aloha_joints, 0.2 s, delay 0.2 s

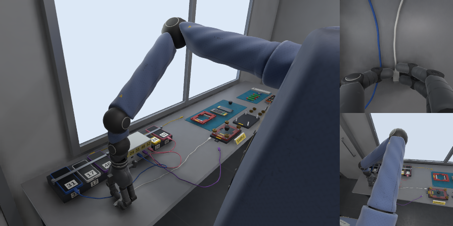R joints 100 6 -127 112 -51 -4 11, 583 90 3, 0 5 -100, -100 0 0, 8, tips 0 -18 159, 15 7 160, -15 17 160. Torso joints 739. Base. Camera 39 439 707, 59 -68 -44, -74 -67 4
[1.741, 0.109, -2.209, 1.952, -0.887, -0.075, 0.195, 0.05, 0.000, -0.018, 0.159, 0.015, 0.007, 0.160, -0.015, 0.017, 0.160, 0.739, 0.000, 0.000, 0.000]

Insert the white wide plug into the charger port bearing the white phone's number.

[1.748, 0.112, -2.203, 1.958, -0.891, -0.070, 0.198, 0.00, 0.000, -0.015, 0.158, 0.015, 0.005, 0.159, -0.015, 0.015, 0.159, 0.739, 0.000, 0.000, 0.000]
